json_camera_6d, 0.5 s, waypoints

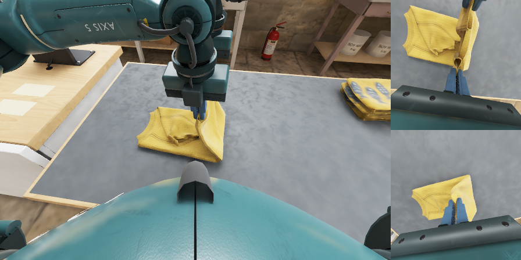R 33 -145 454, 4 65 76, 98 14 -16, 6. L 10 -39 371, 8 51 85, 98 12 -16, 4. Base. Head 0 52. Camera 1282, 0 -62 -79
{"right": {"position": [0.033, -0.145, 0.454], "rotation": [0.213, -0.747, 0.630, 0.976, 0.139, -0.164], "gripper": 0.006}, "left": {"position": [0.010, -0.039, 0.371], "rotation": [0.188, -0.849, 0.494, 0.979, 0.123, -0.163], "gripper": 0.004}, "base": [0.000, 0.000, 0.000], "head": [0.000, 0.906]}

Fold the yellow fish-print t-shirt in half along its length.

{"right": {"position": [0.117, -0.142, 0.452], "rotation": [0.303, -0.730, 0.613, 0.952, 0.209, -0.222], "gripper": 0.005}, "left": {"position": [0.080, -0.038, 0.371], "rotation": [0.282, -0.830, 0.482, 0.955, 0.196, -0.221], "gripper": 0.000}, "base": [-0.004, 0.034, 0.089], "head": [0.000, 0.905]}
